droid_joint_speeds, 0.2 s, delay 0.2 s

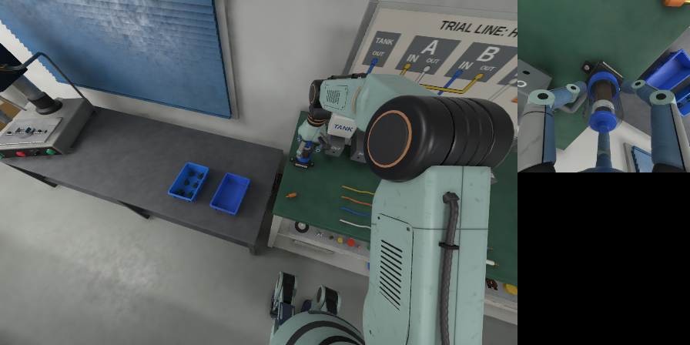R joints -19 37 74 -4 59 -77, 549 195 85, 0 0 -100, -14 99 0, 58, tips 0 -37 146, 32 18 147, -32 19 147. Torso joints 192. Base. Camera 43 231 647, 51 17 -84, 31 -95 0

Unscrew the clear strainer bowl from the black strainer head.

[0.00, 0.00, 0.00, -0.01, 0.00, 2.13, 0.59, 0.000, 0.000, 0.000, 0.000, 0.000, 0.000, 0.000, 0.000, 0.000, 0.000, 0.000, 0.000, 0.00]
